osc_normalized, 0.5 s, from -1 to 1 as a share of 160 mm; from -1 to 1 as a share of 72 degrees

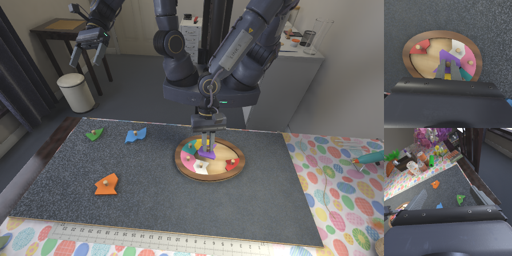R 290 -459 294, 85 -9 -52, -25 -94 -25, 110. L 455 -6 86, 34 8 -94, 21 -98 0, 12. Base. Camera 870 -42 593, -71 -4 -71, -8 100 3

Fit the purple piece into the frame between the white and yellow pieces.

[0.000, -0.001, -0.001, 0.000, 0.000, 0.000, -1.00, -0.044, -0.056, -0.038, -0.002, 0.001, 0.005, 1.00, 0.000, 0.000, 0.000]
